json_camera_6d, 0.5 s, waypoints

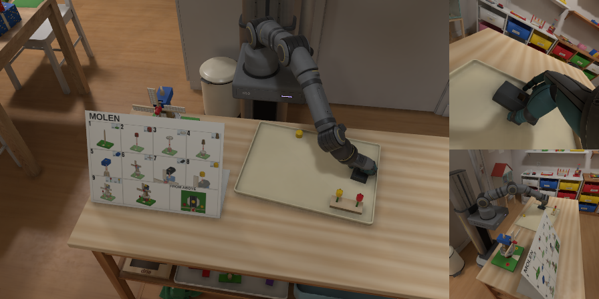R 446 66 1300, 20 39 90, 89 32 -33, 36, tips 13 6 105, 13 72 105, 6 37 62. Base. Camera 1055, -5 -66 -75
{"arm": {"position": [0.446, 0.066, 1.300], "rotation": [0.415, -0.865, 0.283, 0.888, 0.316, -0.334], "gripper": 0.036, "thumb": [0.013, 0.006, 0.105], "index": [0.013, 0.072, 0.105], "middle": [0.006, 0.037, 0.062]}, "base": [0.000, 0.000, 0.000]}

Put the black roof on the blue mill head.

{"arm": {"position": [0.446, 0.068, 1.302], "rotation": [0.416, -0.864, 0.284, 0.887, 0.317, -0.335], "gripper": 0.016, "thumb": [0.013, 0.021, 0.104], "index": [0.014, 0.056, 0.104], "middle": [0.006, 0.037, 0.059]}, "base": [0.000, 0.000, 0.000]}
